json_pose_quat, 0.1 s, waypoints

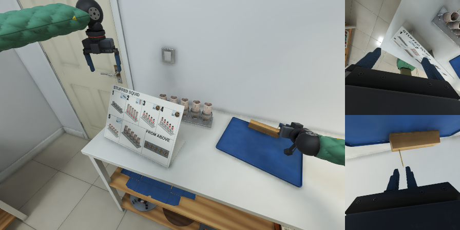R 709 -570 111, 89 -23 -40, 25 97 -1, 19. L 806 297 375, 0 0 -100, 0 -100 0, 110. Base. Camera 147 -2 642, 78 0 -63, 0 -100 0
{"right": {"position": [0.709, -0.570, 0.111], "rotation": [0.545, 0.102, 0.829, -0.071], "gripper": 0.019}, "left": {"position": [0.806, 0.297, 0.375], "rotation": [0.001, -1.000, 0.000, 0.001], "gripper": 0.110}, "base": [0.000, 0.000, 0.000]}

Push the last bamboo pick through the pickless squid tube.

{"right": {"position": [0.730, -0.574, 0.098]}, "left": {"position": [0.805, 0.297, 0.375], "rotation": [0.000, -1.000, 0.000, 0.000]}}
